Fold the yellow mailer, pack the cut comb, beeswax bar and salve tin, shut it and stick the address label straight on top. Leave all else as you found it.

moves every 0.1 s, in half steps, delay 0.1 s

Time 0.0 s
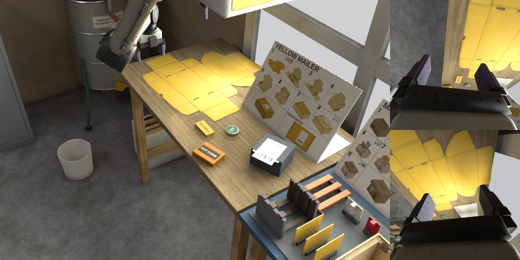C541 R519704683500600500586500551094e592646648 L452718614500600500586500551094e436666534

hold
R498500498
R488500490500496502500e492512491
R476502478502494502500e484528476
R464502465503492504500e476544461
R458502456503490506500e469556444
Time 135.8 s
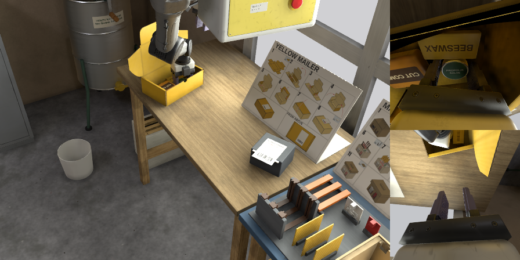C541 R506714669491599490427500568033e580631651 L484767641500600500591500542060e472681570

hold
hold
R489496498 L500460500
R477494496 L500422500e458514466
R469492495 L496410499
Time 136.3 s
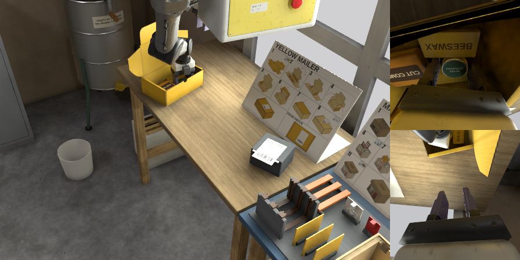C541 R505714668491599490427500568033e579631651 L484764641500600500591500542060e471682568

R471492497 L493410497500502500497
R476494500 L482414487504514499500
R476498502 L459422470508530499500
R476500504 L436434452514546498495
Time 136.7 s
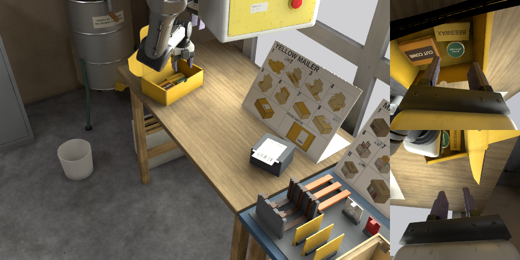C541 R498712668491599490427500568033e572632650 L481742639500600503594499535057e456684558

R479500507 L424442441518556497491
R483502511 L421448436518560497500
R485504510 L421448438517562495495
R486502512 L419448438517562495500
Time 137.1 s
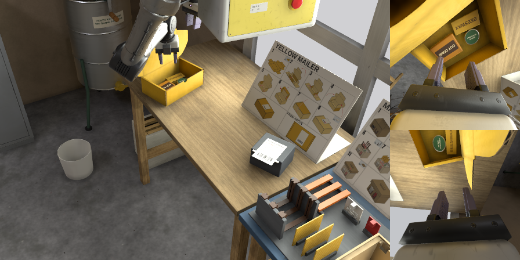C541 R494712670491599490427500568033e567633648 L465729626506599515600495494044e434680540

R485502510 L419446436518562497495
R487502510 L419446438518560497500
R488504512 L422452444518558497500
R488504512 L424462466516548497500
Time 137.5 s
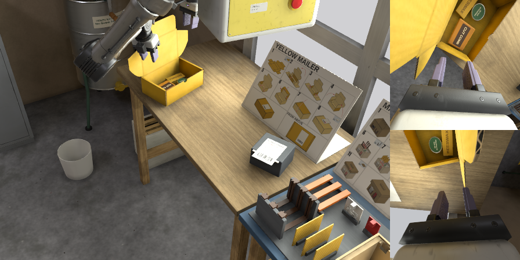C541 R492713672491599490427500568033e564633647 L450719614515596522589496454038e418669526

R488504512 L425478490510534496500
R490504514 L438494520506518497500
R490502512 L451506534502506500497
L474506525
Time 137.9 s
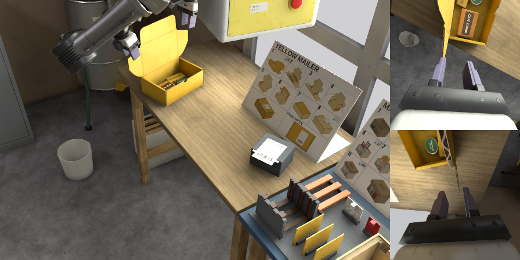C541 R489714675491599490427500568033e558635644 L433714612524594525573500432038e408659522

R498500502 L491502508
hold
hold
hold
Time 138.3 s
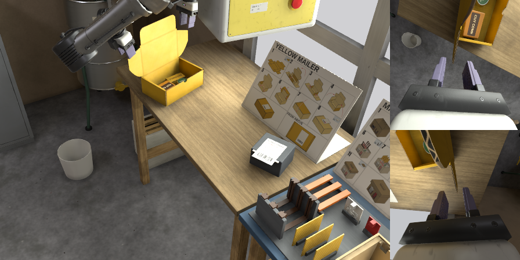C541 R488714675491599490427500568033e558635644 L431714614523594525573500432038e408659523

hold
hold
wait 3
R498500502
hold
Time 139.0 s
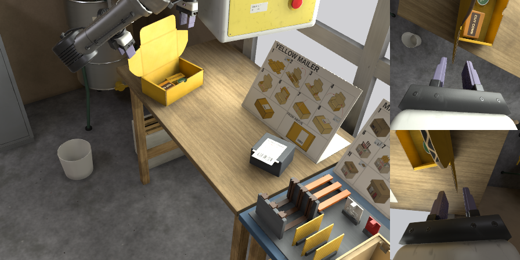C541 R488714675491599490427500568033e558635644 L431714614523594525573500432035e408659523

hold
hold
R497522496 L505522505
R493544493 L510544511
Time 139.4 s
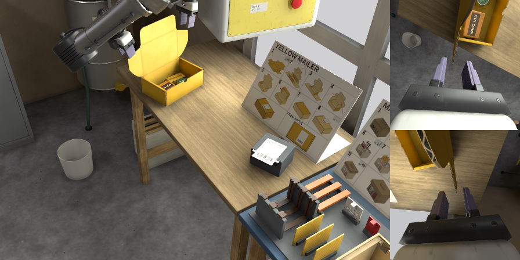C541 R488715676491599490427500568033e556636642 L431716615523594525573500432035e409660523

R492550491 L514548510
R495544495500500500482 L509540509500500500480
R497532496 L505530507
R498520498 L505518505
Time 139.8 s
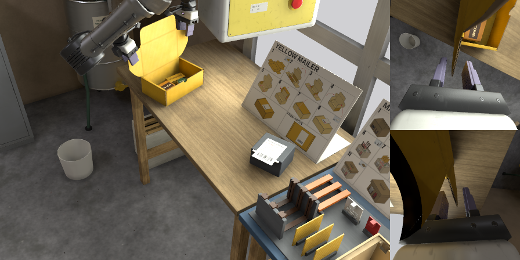C541 R486725674491599490427501568033e550642636 L434725617524594525573499432035e413664526

L503508504
hold
R500500500
R500500500500500500485 L500500500500500500485
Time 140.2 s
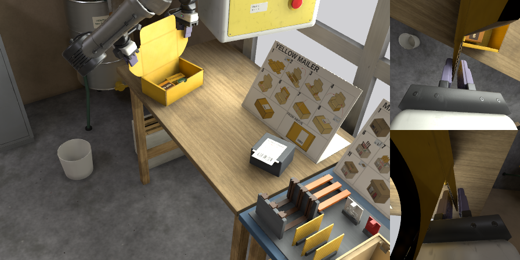C541 R486726674491599490427500568015e549643635 L434726617523594525573500432015e413665527

hold
hold
hold
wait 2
R502500498500506500500 L502500500500496500500
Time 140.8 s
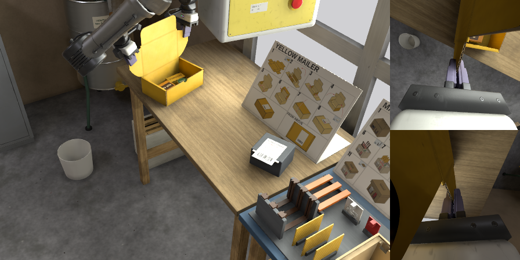C541 R486726674491599490427500568002e549643635 L434726617523594525573500432002e413665527

R505500495500510500500 L504500497500490500500
R507500495500514500500 L504500497500488500500
R507500493500516500500e523492517 L504500497500488500500
R509500492500520500500e527490518 L506500497500486500500
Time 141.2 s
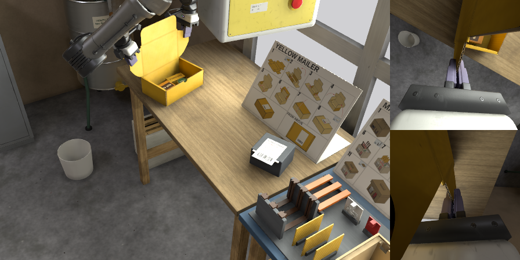C541 R487726673490599491433500574002e553642638 L434726617522594526578500437002e414665525

R513500490500522500500e531492517 L508500497500484500500
R514500486500524500500 L510500496502482500500
R516500485500526502500 L510500496502482502500
R516500483500528502500 L510500496502482502500
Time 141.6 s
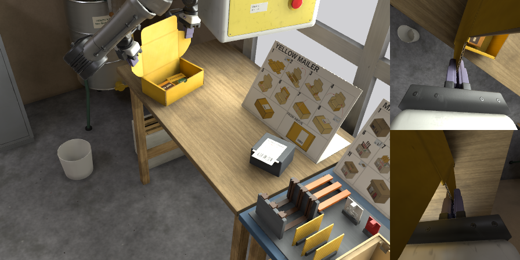C541 R489726671488599493445500583002e559641641 L436726616518594529584500446002e415666524

R517500481500530502500 L510500498502482500500
R517500479503530504500 L510500498504482501500
R517502479503530504500 L510500498504484501500
R517502477501530504500e529490514 L510500498504484501500
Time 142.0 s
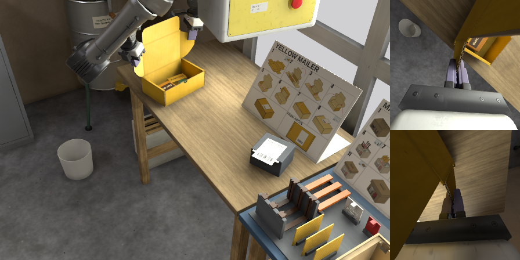C541 R493726667485599497464497593002e567640645 L438726615513594533590503457002e417668521

R517502477501532504500 L510500498504484501500
R518502475501532504500 L512502498504486501500
R518502473501532504500 L512502498504486501500
R516502473503532504500 L512502498504486501500
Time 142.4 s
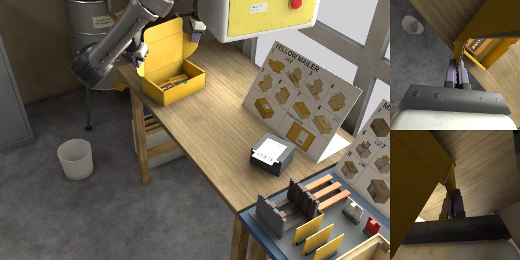C541 R498726661482598504490494599002e575638648 L441726615507593537595506469002e420672519

R516502473503534504500 L510502500504486501500
R516502471501534504500 L510502500504488499500
R516502471501534504500 L512502500506488499500
R514502471503534506500 L512502500506488501500
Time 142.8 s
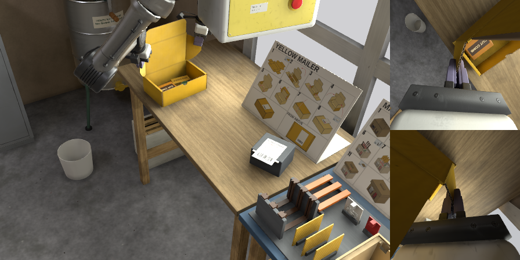C541 R501727655481598510515493599002e581640648 L443727615502591540597507479002e423674517

R513504469503534506500e517512495 L510502500506488501500
R511502470501534504500 L512504500506488499500
R511502470501534504500 L512502502506488499500
R511504470501534506500 L512502502506488499500
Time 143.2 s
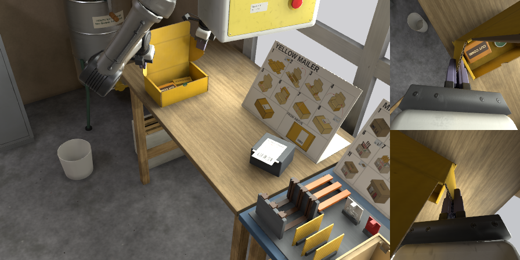C541 R504727649481597517541492591002e584643647 L446727615498590544599508488002e427677516

R509504470503534506500 L512504502506488499500
R507502468503534506500 L510504500506490497500
R507502468501534506500 L512502500506490497500
R505504471501534506500e504522487 L512502502506488497500
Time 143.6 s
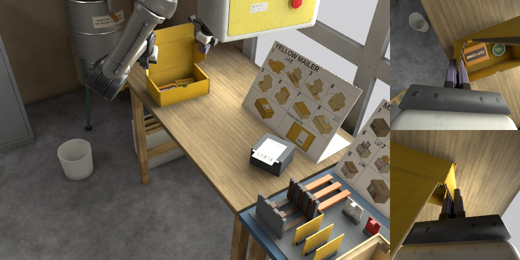C541 R506728642483596523563493577002e587649643 L448728615495588547600507496002e431680514

R506504473503534506500 L514504502506488497500
R503504471503534506500 L512504502506490497500e515510494
R501504471503534506500 L512504500506490497500e515510494
R501502471503534506500 L512504500506488497500e519510493
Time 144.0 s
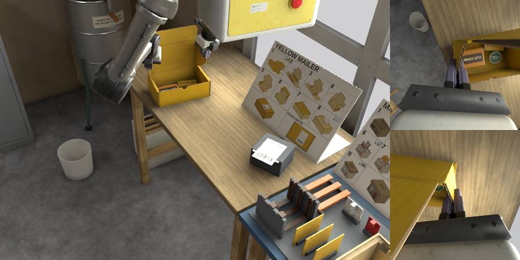C541 R507729636485595529579494561002e587653641 L451729616493586550600506504002e435682513

R502504473503534506500 L514504502506488497500
R500504476503532506500 L514504502505488495500
R498504476503532506500 L512504500505488495500
R498504476503532506500 L514504500507488495500
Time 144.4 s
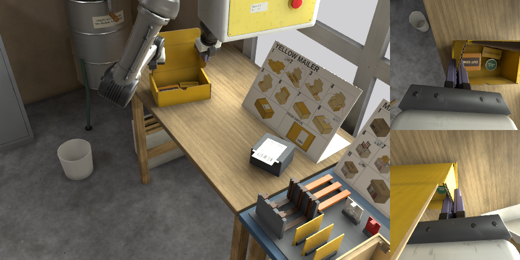C541 R508729631489593534592497538002e587659636 L454729616490584553599503513002e439684512

R498504476505532507500e491522479 L514504500507488495500
R498506478507530507500e489522482 L514506498510490496500
R498506478509526507500e488524478 L512506496512492496500
R500508476511524506500 L512508496514494496500
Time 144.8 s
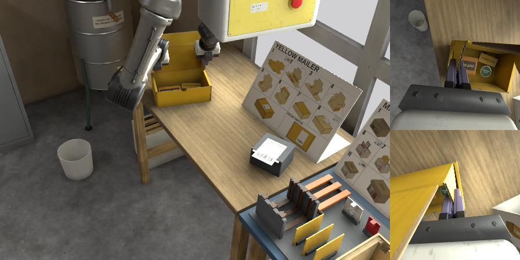C541 R507730626493591540599501515002e585665632 L457730616488581557598499522002e445687510

R500510478513520506500 L509510494514496498500
R501512480515514506500 L507512493516500499500
R502512477517510503500 L505514491518504499500
R504514477520508501500 L504516489520506501500
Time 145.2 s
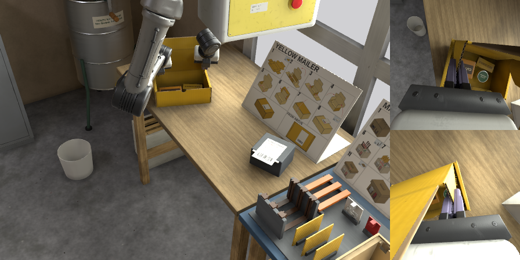C541 R508732621495586550600505500002e583670626 L459732615487574566597496524002e449688505

R504516477522504500500 L502518488523508502500
R505518481522502498500 L500518490523510504500
R503518483520500499500e481512481 L498518490521510505500
R504516485520500497500 L499518492521508503500
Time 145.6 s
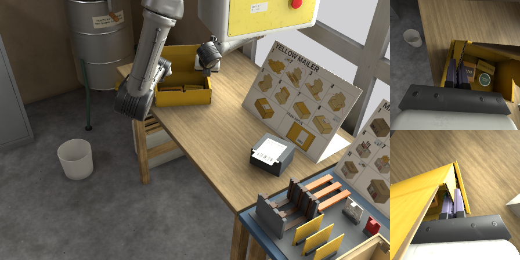C541 R509736616497575566600506498002e579675619 L459736612491560579599495516002e453687497

R504516487520500497500 L501516492519508503500
R504516487518498497500 L501516492517506503500
R505514491516498497500 L499516494517506503500
R503514493515498495500 L499514494515506504500
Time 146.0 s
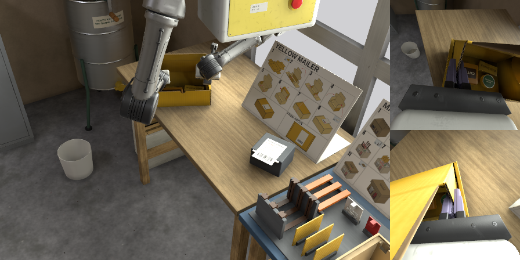C541 R510740613497565576600505500002e576678615 L459740611494548588599496510002e459688494

R503512495514498496500 L497512494513504504500
L499508496
L500504498502502500500
R500500500
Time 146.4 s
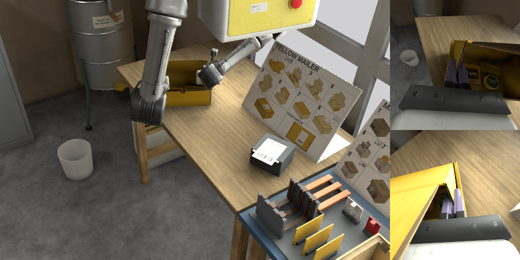C541 R510742612497559581600503502002e574679613 L459742610495541591600498506002e462689494

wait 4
R502500498
hold
hold
hold
R501500506500500500514
R500500512500498500500
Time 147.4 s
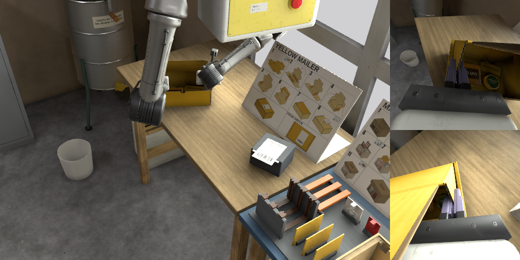C541 R510742612497559581600502502002e574679613 L459742610496541591600498506002e462689494

hold
R502498502 L502502500500500498500
R501482480e496498501
R505466457498500500495e498500500
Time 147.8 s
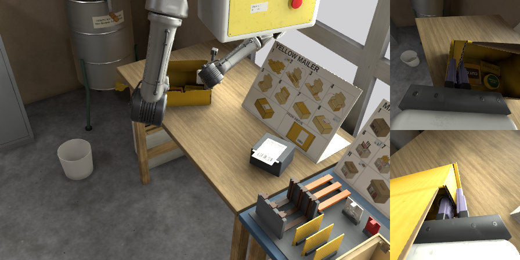C541 R510742613496558581600503503014e575679613 L459742610495540591600498507002e463689494

R529462453494498499500e519500507
R555460463487498496484e545496517
R567454475477498496500e564486532
R562446484465498496500e571478541
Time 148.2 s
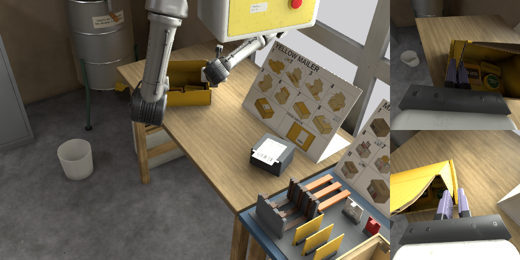C541 R518732604496565576600501504005e583677618 L459742610495540591600498507002e463689494

R539436488457498495500e559476539
R512428486451500496500e539476530
R490426485449500498500e520478525
R476428488449500498500e503482520
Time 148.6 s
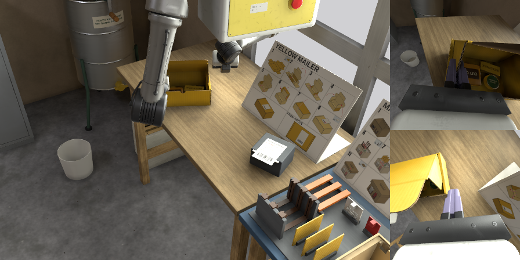C541 R524718600498586550600500505000e592672625 L459742610495540591600498507002e463689494

R446444494457500497500e472490513
R419460503465500497500e442492505
R406474507474500500500e427494500
R408486509482500501500e426494496
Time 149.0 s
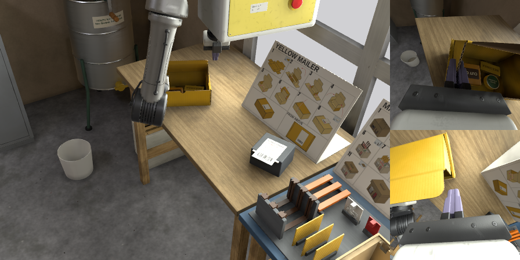C541 R511707600499598522600500505000e582670626 L459742610495540591600498506002e463689494

R416498505488500500500e432494491
R427504502492500499500e439494487
R437510500
R445516499
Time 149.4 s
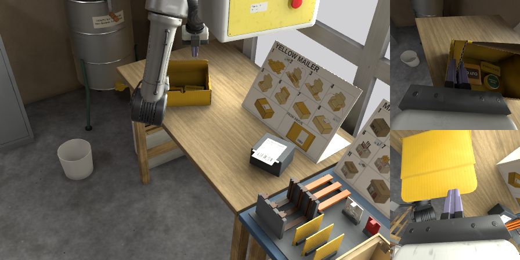C541 R493706600500599513600499505000e568669623 L459742610495540591600498506002e463689494

R467520497502500502500
R491522497506500501500
R501522492512500502500
R500520486516500501500 L502500500500500498514
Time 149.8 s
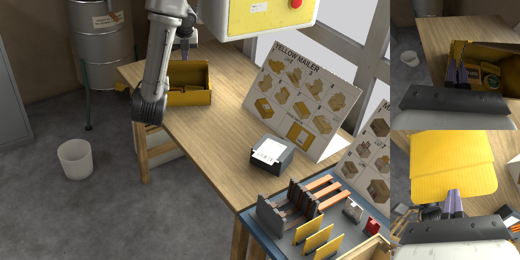C541 R488711600500599516600500505000e564670621 L459742610495540591600498507002e463689494

R500522488518500501500
R502522489518500501500
R501522492516500501500
R501520494512500502500 L499498496
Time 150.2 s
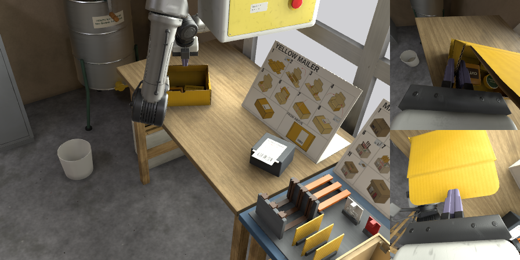C541 R488715597499596528600500505000e562671618 L459742610495540591600498507013e464689494

R502512498508500501500 L500500476
L498500452498502500496
L481500446486504504500
R500502500 L459496458475508508491
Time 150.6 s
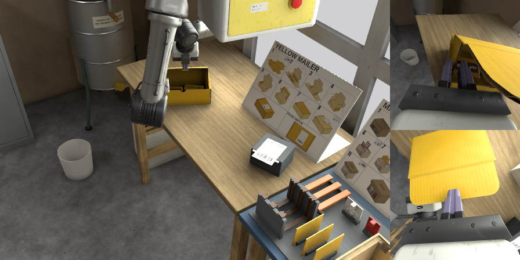C541 R488717596498594534600500505000e562672617 L459742603496542590600498506016e459685487

L434494480459512513500e343444517
L417494499448518518484e314426562
L419496523443526521500e333424598
L434498541445534523500e382442612
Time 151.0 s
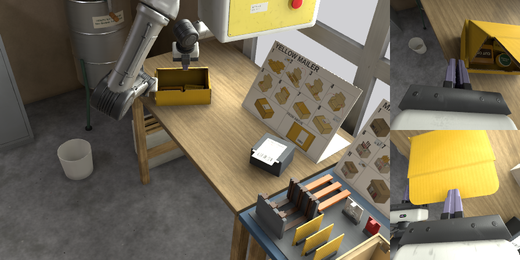C541 R488717596498594534600500505000e562672617 L444741600498568573599509494000e425672498

L462500563451544524500e432470620
L482502580455552521500e464486631
L490502591459556521500
L491502593461556520500
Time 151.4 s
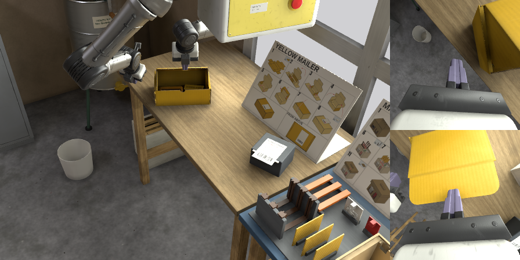C541 R488717596498594534600500505000e562672617 L436741614504590543588517456000e415667525

L494502590461554520500
L502502589463556520500
L527510581470560517500
L558520570476562512500
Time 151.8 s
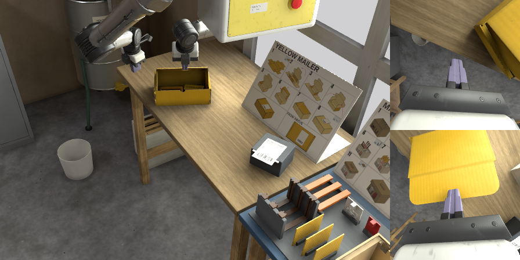C541 R488717596498594534600500505000e562672617 L435742633502599515559511420000e422665556

L586530555483560509500
L601534547489558506500
L606536532492548503500
L606532519494534501500
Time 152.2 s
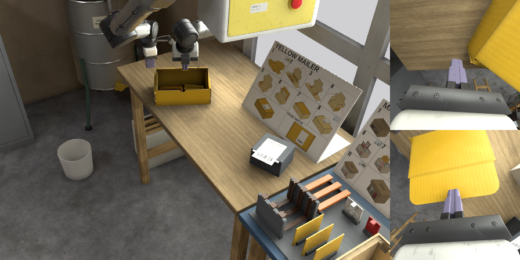C541 R488717596498594534600500505000e562672617 L451748644500600503522503402000e435666571

L599528500496520501500
L591524487
L565520475
L536512472
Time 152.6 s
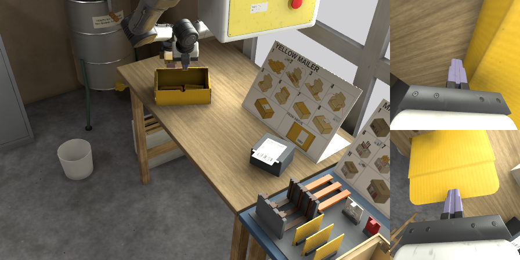C541 R488717596498594534600500505000e562672617 L475755645500600500505500400000e451670577

L511506480
hold
L500500498
hold
